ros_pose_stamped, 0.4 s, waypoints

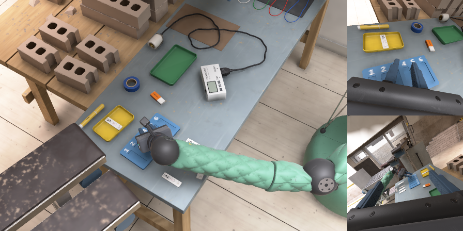R 671 -387 317, 86 51 -7, 47 -83 -30, 110. L 1038 -102 73, 7 -81 -58, -100 -8 -1, 29. Camera 1200 737 1424, -17 -53 -83, -94 34 -3
right_pose: {position: {x: 0.6710, y: -0.3866, z: 0.3168}, orientation: {x: -0.727, y: -0.083, z: -0.622, w: 0.280}}
right_gripper: {position: 0.1100}
left_pose: {position: {x: 1.0381, y: -0.1019, z: 0.0731}, orientation: {x: 0.653, y: -0.605, z: 0.336, w: 0.307}}
left_gripper: {position: 0.0286}

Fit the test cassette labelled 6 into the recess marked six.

right_pose: {position: {x: 0.6711, y: -0.3868, z: 0.3168}, orientation: {x: -0.727, y: -0.083, z: -0.622, w: 0.280}}
left_pose: {position: {x: 0.9547, y: -0.0032, z: 0.0717}, orientation: {x: 0.503, y: -0.747, z: 0.243, w: 0.361}}
left_gripper: {position: 0.0316}
